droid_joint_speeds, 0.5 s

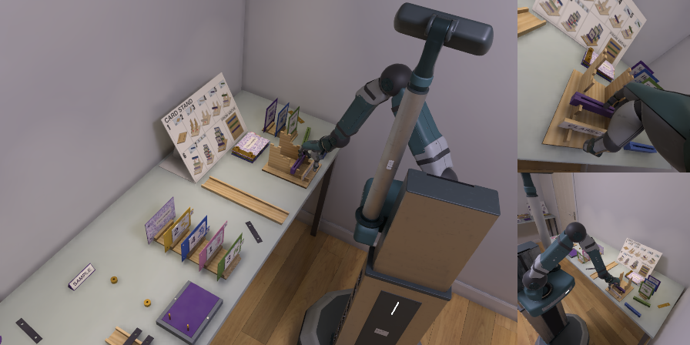R joints -57 40 122 -19 0, 324 435 75, 0 1 -100, 54 84 1, 49, tips 15 3 124, 15 91 125, 6 43 74. Torso joints 687. Base. Camera -1028 293 1279, 70 18 -69, 31 -95 7

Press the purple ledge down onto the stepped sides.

[0.00, 0.04, 0.00, -0.03, 0.00, 0.50, 0.000, 0.000, 0.000, -0.001, -0.002, 0.001, 0.000, 0.000, 0.000, 0.000, 0.000, 0.000, 0.000]
